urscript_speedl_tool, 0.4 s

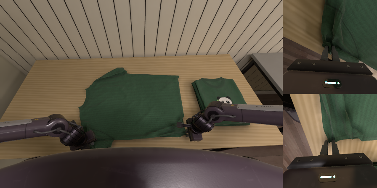R 270 714 169, 0 100 0, 0 0 100, 12. L -285 710 112, 0 100 0, 87 0 50, 11. Base. Head 0 58. Camera 735, 0 85 53, 100 0 0

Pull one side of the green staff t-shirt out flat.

speedl(in_tool([0.000, -0.009, -0.001, 0.00, 0.00, 0.00]), a=5) # right
rq_move(180) # right
speedl(in_tool([0.001, -0.011, 0.001, 0.00, 0.00, 0.00]), a=5) # left
rq_move(178) # left
set_base([0.000, 0.000, 0.000])
set_head([0.00, 0.00])
